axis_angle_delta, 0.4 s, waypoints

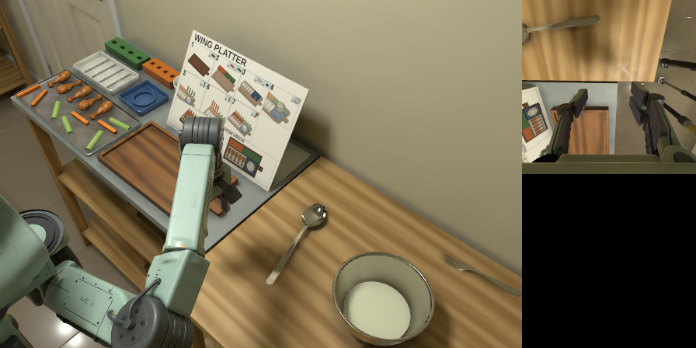R 552 -140 160, 0 0 -100, -100 0 0, 69. Base. Camera 118 -675 1035, 50 45 -74, 67 -74 0

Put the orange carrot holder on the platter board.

position: 0.0 0.0 0.0
base: 0.8 6.0 0.1
